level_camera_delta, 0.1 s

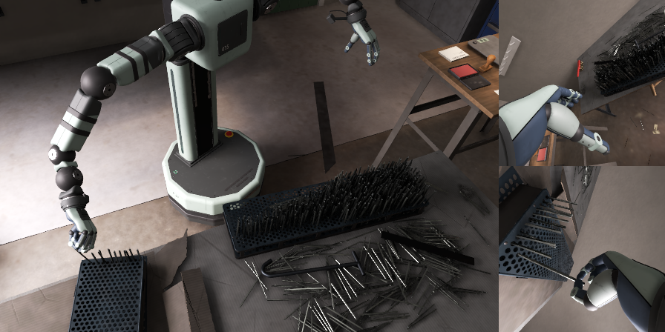R -426 974 508, -30 60 -74, 89 -11 -45, 0, tips 14 32 91, 16 44 92, 6 37 57, -8 35 51. L 397 752 1134, 0 100 0, -73 0 68, 81, tips 13 10 103, 18 -89 104, 3 -89 105, -11 -90 102. Base. Camera 1161, 3 76 65, 100 -4 0

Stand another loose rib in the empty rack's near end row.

R500503502500500500500t500503499i500497499m500500499r500500500 L500500500500500500500 B500500500
